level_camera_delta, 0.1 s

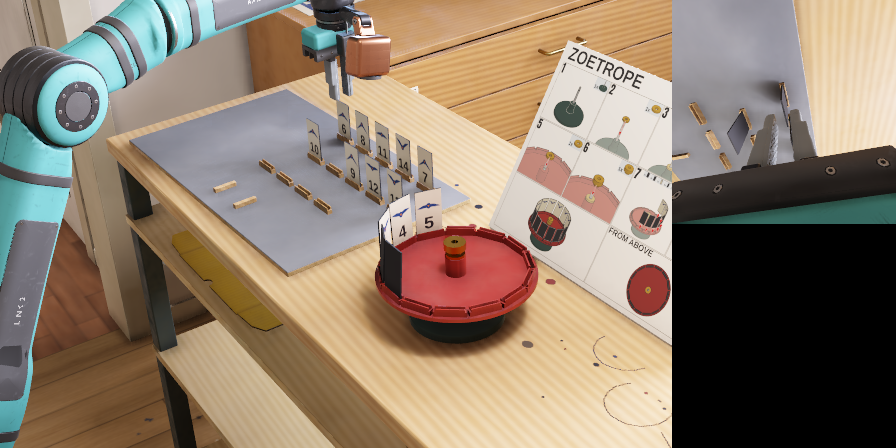R -54 780 1788, 0 100 0, 84 0 54, 16. Camera 888, -4 51 86, 100 8 0

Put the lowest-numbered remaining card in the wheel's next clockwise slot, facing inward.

R500511499
